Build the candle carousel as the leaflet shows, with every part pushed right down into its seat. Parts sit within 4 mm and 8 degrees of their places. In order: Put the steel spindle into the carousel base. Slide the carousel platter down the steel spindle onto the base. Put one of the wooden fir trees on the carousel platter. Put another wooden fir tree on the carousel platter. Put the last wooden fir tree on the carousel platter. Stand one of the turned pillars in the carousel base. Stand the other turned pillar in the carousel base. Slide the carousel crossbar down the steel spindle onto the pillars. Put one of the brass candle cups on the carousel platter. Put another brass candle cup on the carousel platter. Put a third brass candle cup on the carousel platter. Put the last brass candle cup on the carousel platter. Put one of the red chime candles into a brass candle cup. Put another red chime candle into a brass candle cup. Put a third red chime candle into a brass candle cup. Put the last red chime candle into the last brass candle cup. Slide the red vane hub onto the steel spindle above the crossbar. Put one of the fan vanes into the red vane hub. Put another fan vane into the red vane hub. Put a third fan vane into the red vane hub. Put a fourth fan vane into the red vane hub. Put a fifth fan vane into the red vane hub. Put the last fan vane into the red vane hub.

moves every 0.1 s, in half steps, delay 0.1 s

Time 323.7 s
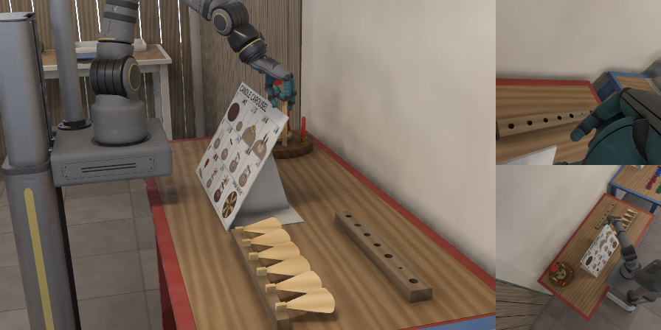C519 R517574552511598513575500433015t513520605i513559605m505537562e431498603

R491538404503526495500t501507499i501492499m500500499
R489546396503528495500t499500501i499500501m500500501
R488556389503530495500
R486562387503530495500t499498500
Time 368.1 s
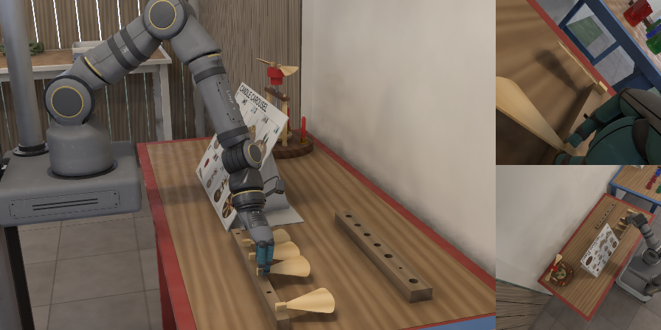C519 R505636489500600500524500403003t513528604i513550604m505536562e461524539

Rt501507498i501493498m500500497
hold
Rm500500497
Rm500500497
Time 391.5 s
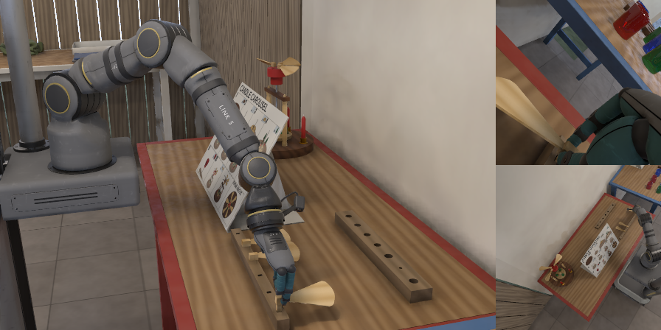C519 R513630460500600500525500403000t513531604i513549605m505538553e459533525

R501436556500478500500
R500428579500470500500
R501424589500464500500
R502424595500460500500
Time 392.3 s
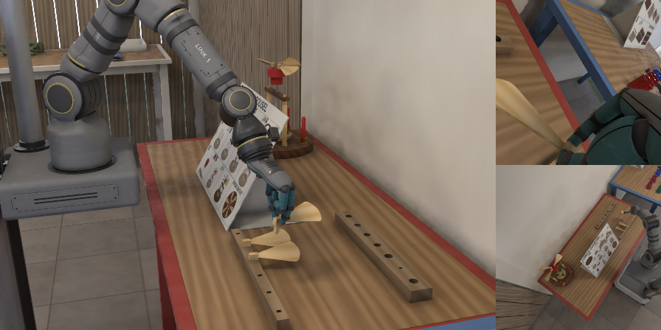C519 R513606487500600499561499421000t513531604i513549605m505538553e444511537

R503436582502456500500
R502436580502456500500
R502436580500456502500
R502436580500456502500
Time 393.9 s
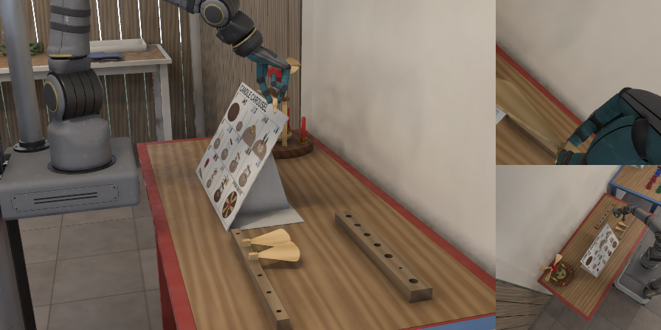C519 R513564540501600499599499515000t513531604i513549605m505538553e413497549

hold
hold
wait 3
R502502498
hold
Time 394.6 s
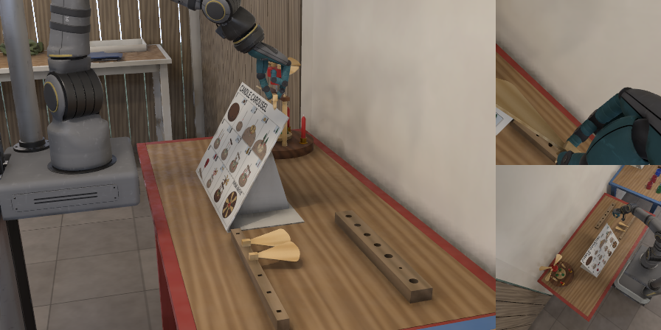C519 R513563541500600500598500518000t513531604i513549605m505538553e413497549

hold
R502500498
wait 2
B501502500
B503510500
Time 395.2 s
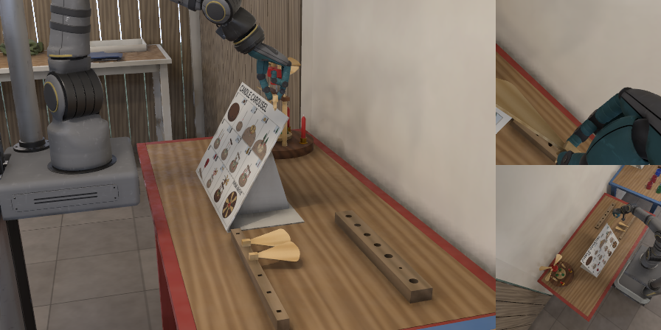C519 R513563541500600500598500518000t513531604i513549605m505538553e414497549

B506521500
B510533500
B513542500
B516551500
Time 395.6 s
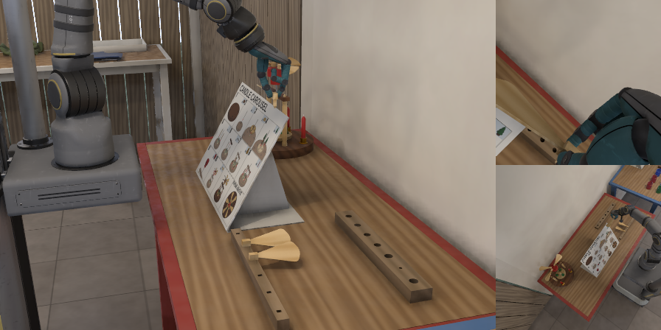C519 R513563551500600500598500518000t513531604i513549605m505538553e414497562

B518557500
B519562500
B520565500
B520565499
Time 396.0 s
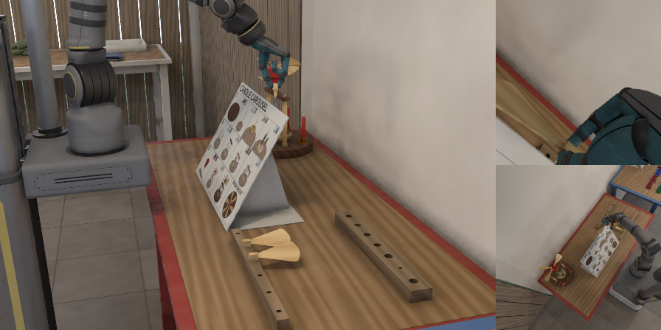C519 R515563577500600500598500518000t513531604i513549605m505538553e416497589

B520563499
B518559500
B516553500
B514545500
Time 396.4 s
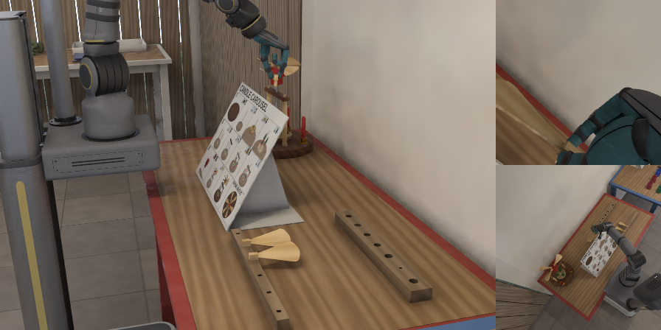C519 R516563604500600500598500517000t513531604i513549605m505538553e417497614

B512536500
B508526500
B504514500
hold
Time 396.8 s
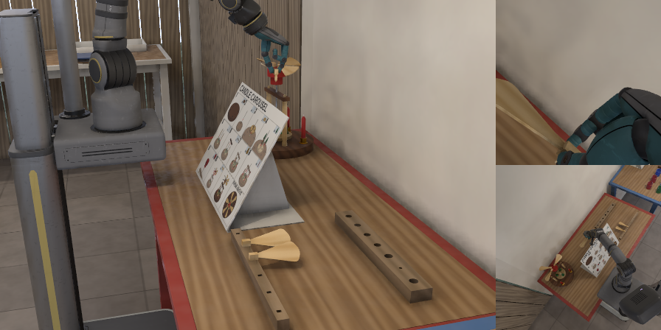C519 R517564618500600500598500517000t513531604i513549605m505538553e418497626

hold
hold
hold
R501496510500496500500
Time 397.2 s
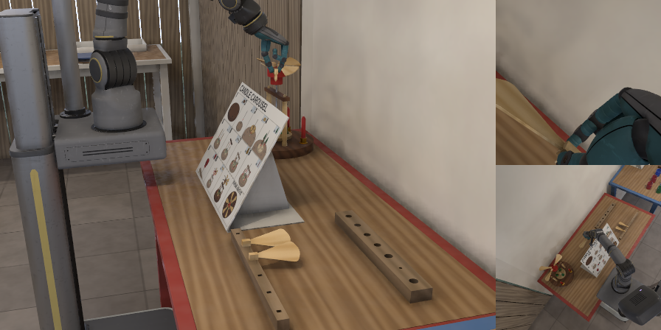C519 R517563618500600500598500517000t513531604i513549605m505538553e418497627

R501492522500488500500
R500486544500478500500
R501482566500468500500
R500480581500460502500
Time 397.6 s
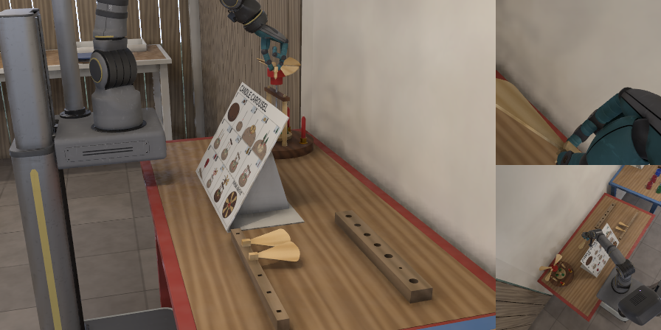C519 R517562623500600500597500526000t513531604i513549605m505538553e417497627

R499482589502456502500
R500484593502454502500
R501488597502454502500
R501490599502454502500
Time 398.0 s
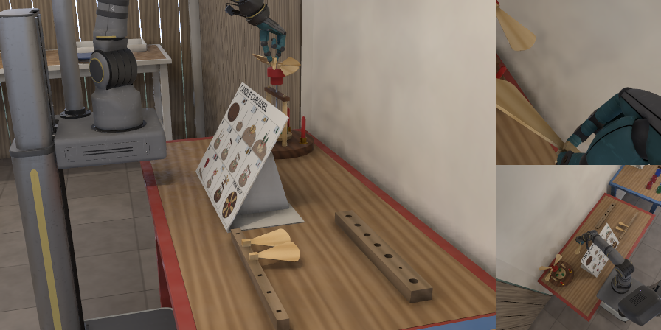C519 R516559640499600500586501552000t513531604i513549605m505538553e420498626

R501494599504456501500
R501498601504456501500
R499502603504456503500
R500506609504456501500
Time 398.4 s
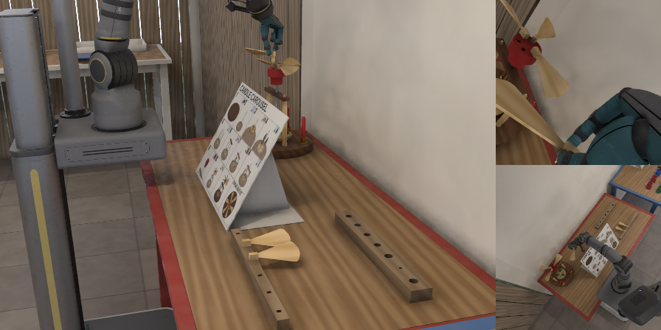C519 R516558658498600501568501574000t513531604i513549605m505538553e427499624

R500510611504456501500
R501514615504456501500
R501518617504456501500
R501524619504456501500
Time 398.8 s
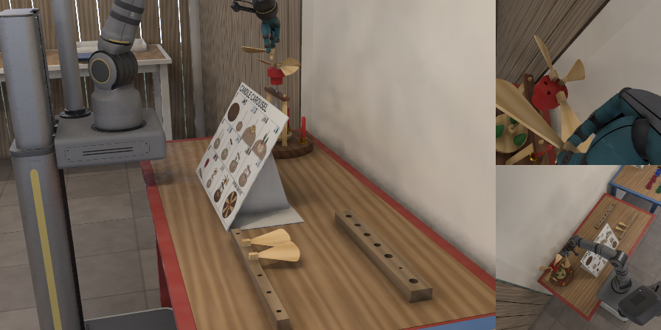C519 R516560679495600502544500590000t513531604i513549605m505538553e440504623

R501528617504458501500
R500532609504464499500
R501532599504472499500
R501528572502480500500
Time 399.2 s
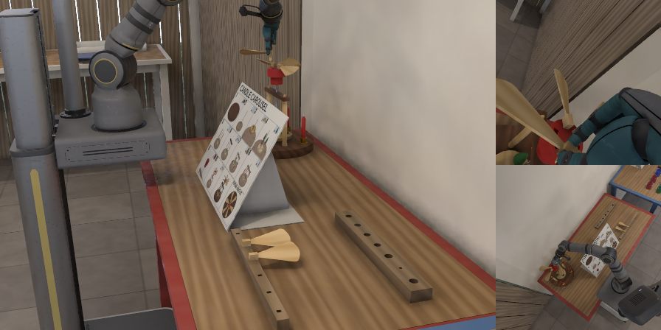C519 R516565700494600503520499598000t513531604i513549605m505538553e453514629

R502522546502486500500
R501512520
hold
hold
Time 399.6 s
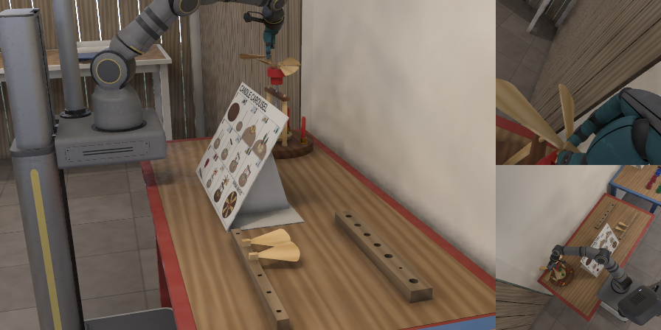C519 R516569709494600503512498599000t513531604i513549605m505538553e457517633

hold
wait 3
R502496498
hold
hold
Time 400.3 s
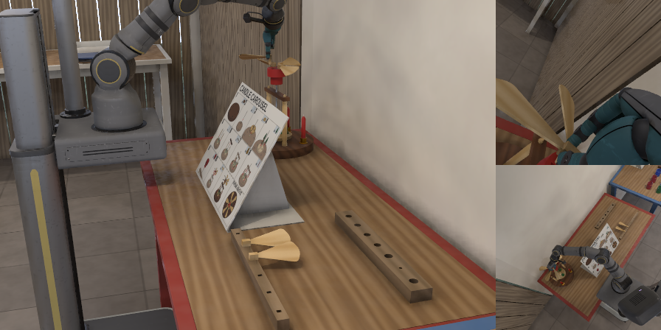C519 R516568709494600503512498599000t513531604i513549605m505538553e457517633

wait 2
R500502498
R500504498
R500508498
R502508498
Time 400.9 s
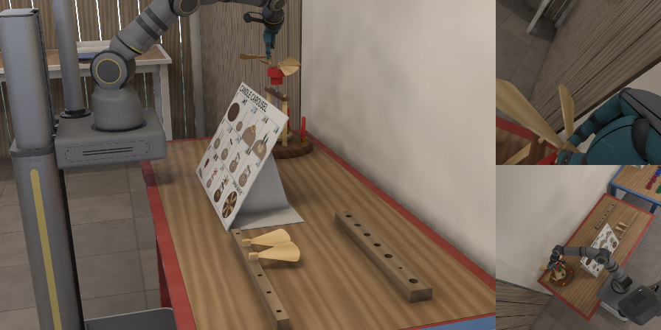C519 R516569709494600503512498599000t513531604i513549605m505538553e457517633

R502508498
R502508498
R500508498500500498500
R500508498
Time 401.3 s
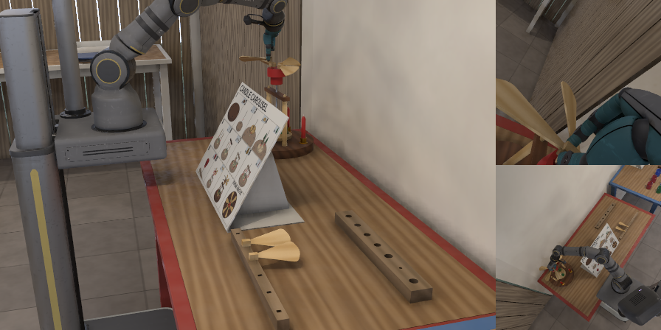C519 R516571709494600503512498599000t513531604i513549605m505538553e457518632

R500508498
R500510498
R500512498
R500512498
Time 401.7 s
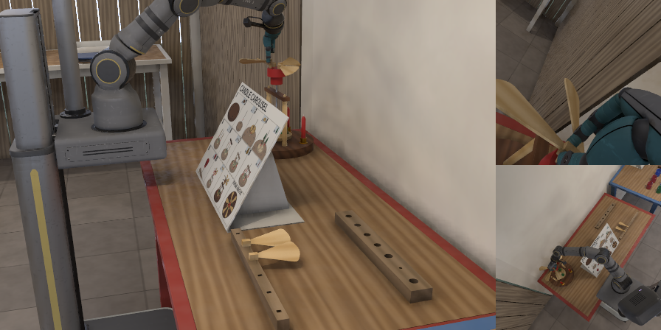C519 R516573708495600503512498599000t513531604i513549605m505538553e457518632

R500512500e507506493
R500512500
R500510498
R500508498
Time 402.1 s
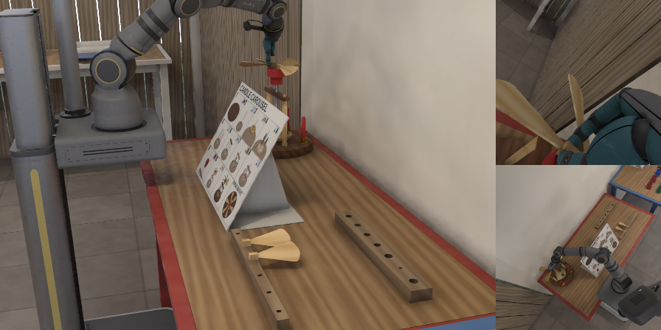C519 R516575709495600503512498599000t513531604i513549605m505538553e458519631

hold
hold
Rt500506498
hold
hold
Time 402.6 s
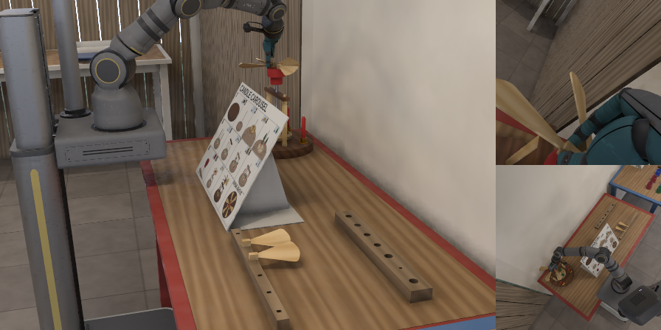C519 R515576708495600503512498599000t513531604i513549605m505538553e458519631

Rt500503499i501496499
Rt501500500i500499500
R502498498t500499500i500501500
Rt500498500i499502500
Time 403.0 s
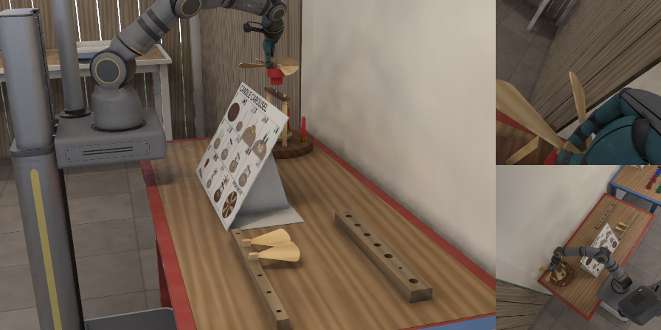C519 R516576708495600503512498599001t513529604i513550605m505538553e458519631

Rt500498500i500503500
Rt500497500i500503500
Rt500496500m500500502
Ri500502500m500499504
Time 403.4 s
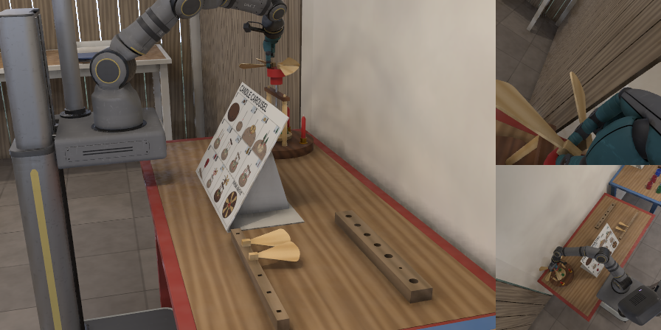C519 R516576708495600503512498599005t513527604i513553605m505538553e458519631

Rt500497500i500502500
Rm500499506
Rm500500504
Rm500501503
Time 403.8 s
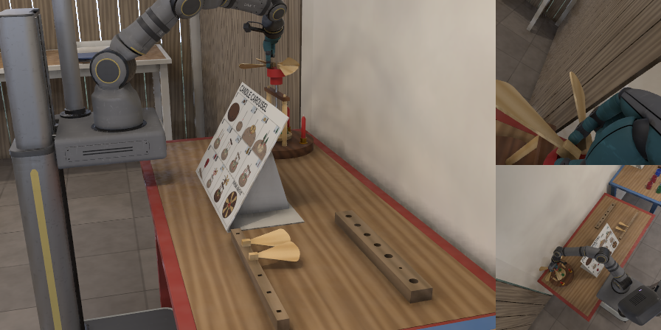C519 R516576708495600503512498599009t513524604i513555605m505536559e458519631

Rm500501503
Rm500500502
Rm500500502
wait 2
R500486500
R500472500
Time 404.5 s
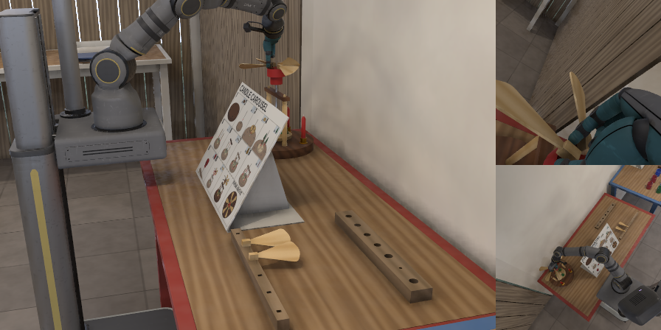C519 R516575708495600503512498599009t513524604i513555605m505537562e458519631

R500452498
R497442494
R495444491
R492458487
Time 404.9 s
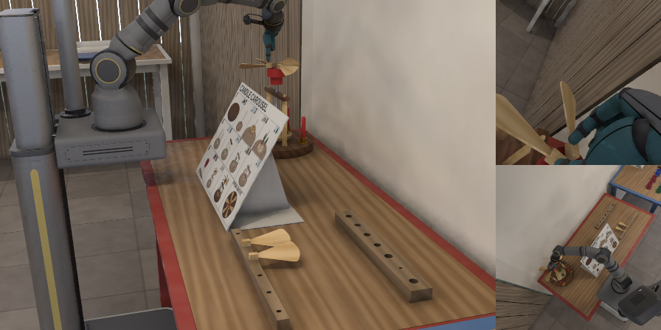C519 R515567708495600503512498599009t513524604i513555605m505537562e456516631

R492478489
R497490494
hold
hold
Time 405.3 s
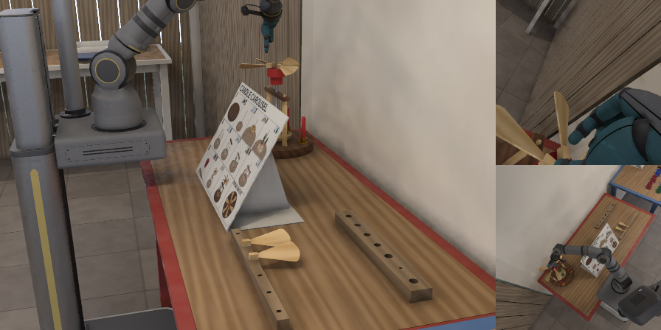C519 R514563707495600503512498599009t513524604i513555605m505537562e455515631

hold
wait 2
B500498500
B499493500
B497485500
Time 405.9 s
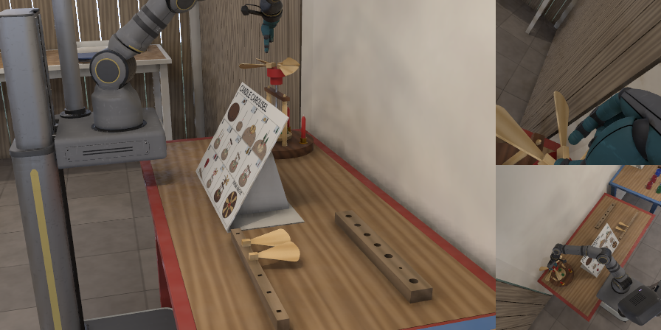C519 R514563706495600503512498599009t513524604i513555605m505537562e455515630

B496477500
B494469500
B493461500
B492454500
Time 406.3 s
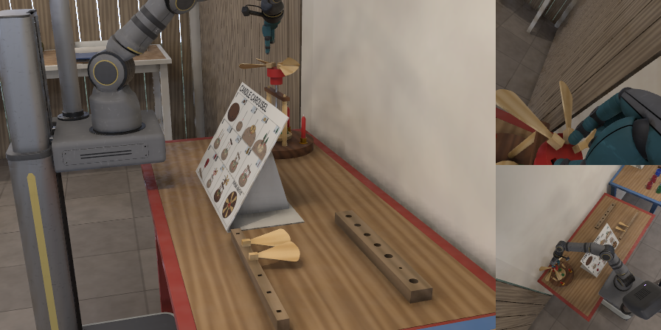C519 R515563698495600503512498599009t513524604i513555605m505537562e456515621

B491448500
B490442500
B489438501
B488434501
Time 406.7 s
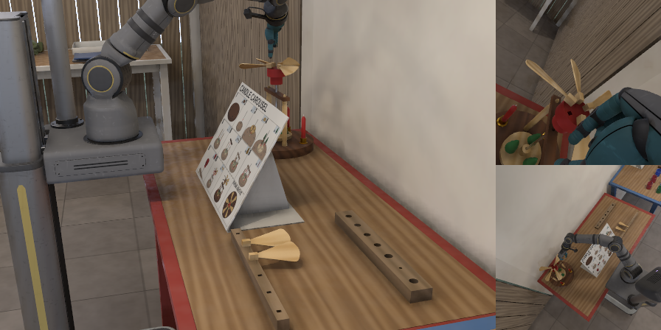C519 R517563673495600503512498599009t513524604i513555605m505537562e458515593

B487431500
B487428500
B487427500
B488427500
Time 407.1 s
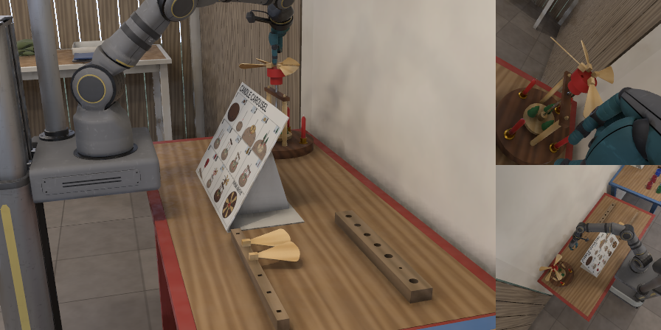C519 R519563643495600503512498599009t513524604i513555605m505537562e460515563

B488428500
B488430500
B488432501
B488436501
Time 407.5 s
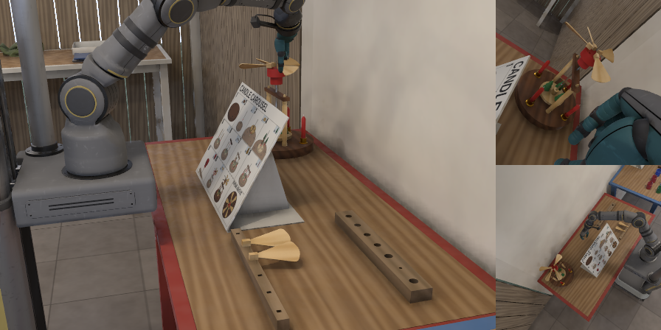C519 R521563613495600503512498599009t513524604i513555605m505537562e462515533

B489440500
B490446500
B492452500
B493458500
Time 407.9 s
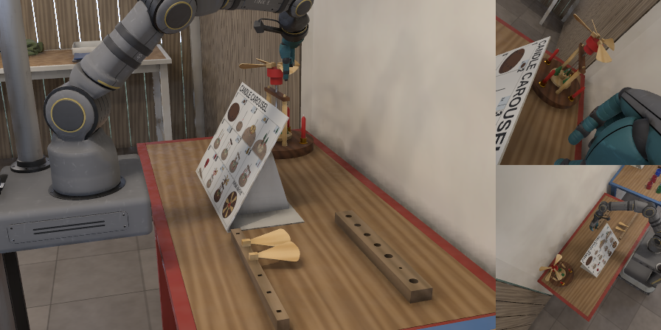C519 R523563591495600503512498599009t513524604i513555605m505537562e464515515

B494465500
R500500500 B495473500
B496481500
B498489500
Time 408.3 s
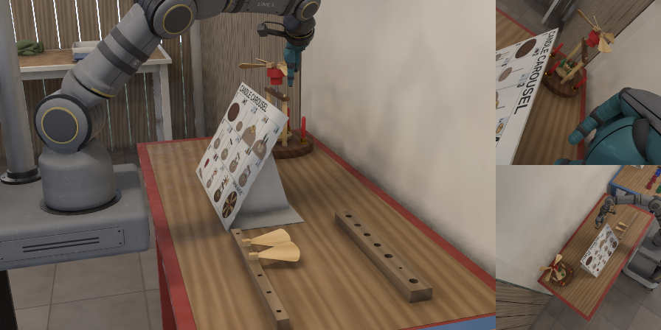C519 R524563574495600503512497599009t513524604i513555605m505537562e465515498

hold
hold
hold
hold
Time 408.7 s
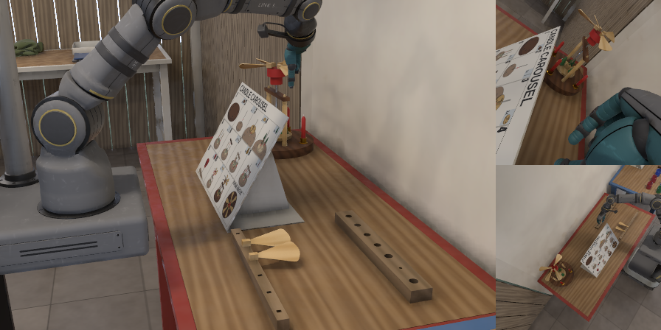C519 R524563573495600503512498599009t513524604i513555605m505537562e465515497

hold
R495502489
R487508477
R472520455500498500500
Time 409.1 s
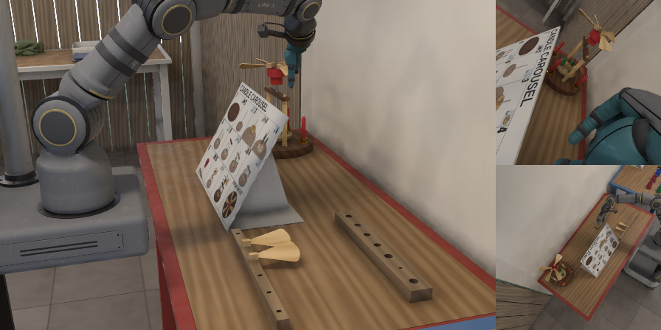C519 R523563572495600503512498599009t513524604i513555605m505537562e464514495

R462532436500494500500
R453544419500490498500
R450554412500488498500
R450564410498486498500
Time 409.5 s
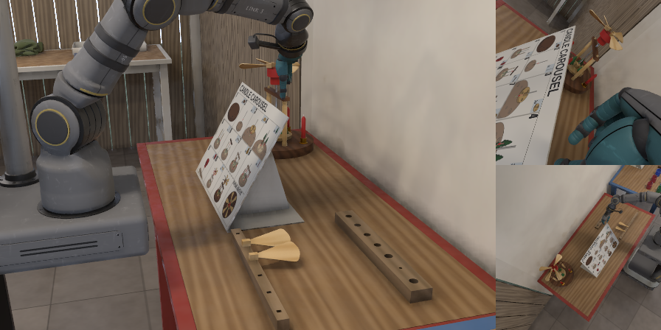C519 R517570560496600503508497600009t513524604i513555605m505537562e456508486

R452570411498486500500
R457576415498484500500
R459580416498482498500
R463586418498482498500
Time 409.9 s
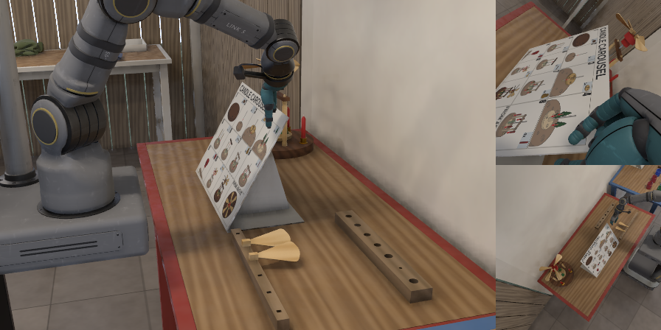C519 R508583544497600502499498600009t513524604i513555605m505537562e451507479

R468590421498482498500
R470592425498482498500
R475596429500484498500
R477598432500484498500
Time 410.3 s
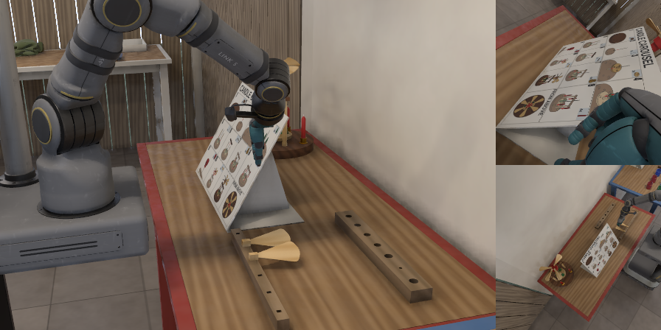C519 R502600530498600500487499599009t513524604i513555605m505537562e453511470

R482600436498486498500
R485596445498486498500
R488590455498490498500
R494568469
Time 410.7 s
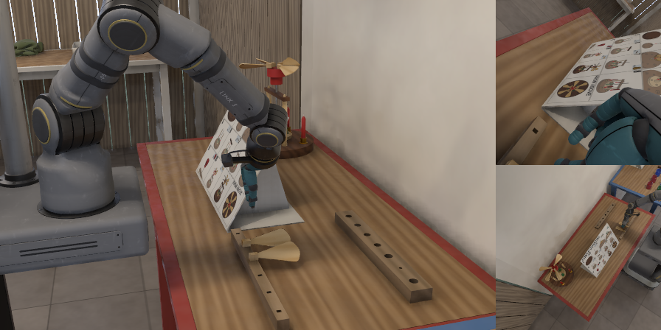C519 R499618518499600500478500598009t513524604i513555605m505537562e459520463

R496546482498496498500
R499522492
hold
R500502500500500500500
